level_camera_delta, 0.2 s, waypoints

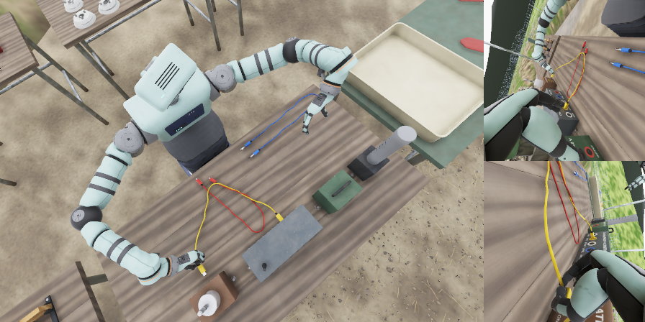R -247 897 -80, 30 87 -38, 79 0 61, 0, tips 14 30 91, 16 44 92, 6 38 53. L 197 691 397, 21 94 -27, 79 0 61, 81, tips 13 10 103, 18 -89 104, 3 -90 105. Base. Camera 944, -9 93 35, 100 10 0

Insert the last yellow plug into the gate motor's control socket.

R502504499499500500501t501505497i501495498m500500500 L500500500499500500500 B500499500
